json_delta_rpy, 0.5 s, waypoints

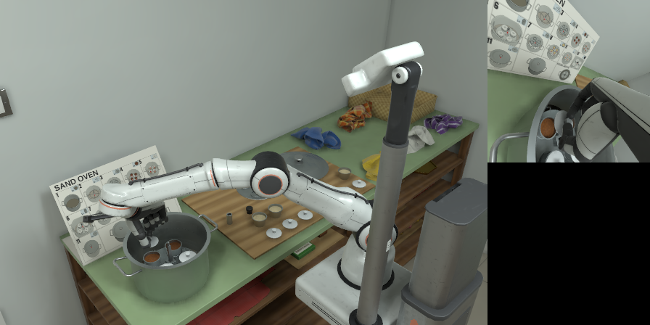R 566 456 153, -14 -16 -98, 76 -65 0, 2, tips 24 49 155, 26 81 156, 9 64 89, -14 61 80, -31 59 72. Base. Camera -504 925 1110, 67 -54 -51, -64 -77 -2

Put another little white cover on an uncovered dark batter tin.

{"arm": {"position": {"x": -0.6, "y": 1.3, "z": -53.3}, "rotation": {"roll": -0.8, "pitch": -1.1, "yaw": 0.0}, "grip": 0.00, "thumb": {"thumb_x": 0.9, "thumb_y": 2.1, "thumb_z": -0.1}, "index": {"index_x": 0.2, "index_y": -3.0, "index_z": -1.0}, "middle": {"middle_x": 0.0, "middle_y": -1.0, "middle_z": 5.0}, "ring": {"ring_x": 0.0, "ring_y": -2.0, "ring_z": 4.0}, "little": {"little_x": 1.3, "little_y": -1.3, "little_z": 4.7}}, "base": {"forward": -0.2, "left": 0.0, "turn_left": 0.0}}
